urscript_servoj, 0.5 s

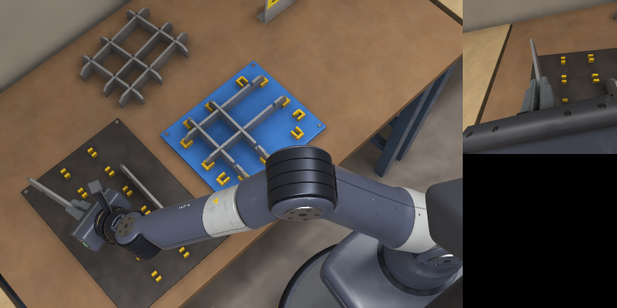R joints -59 53 71 -77 29 -82, 501 534 957, 74 33 -58, 41 -91 0, 6. Torso joints 504. Base. Camera -59 516 2209, 35 -22 -91, -54 -84 -1
servoj([-1.0319, 0.9259, 1.2418, -1.3514, 0.5001, -1.4353])
rq_move(242)
set_torso([0.504])
set_base([0.000, 0.000, 0.0000])

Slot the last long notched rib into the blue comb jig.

servoj([-1.0315, 0.9196, 1.2541, -1.3779, 0.4972, -1.4063])
rq_move(255)
set_base([-0.005, -0.070, 0.0000])
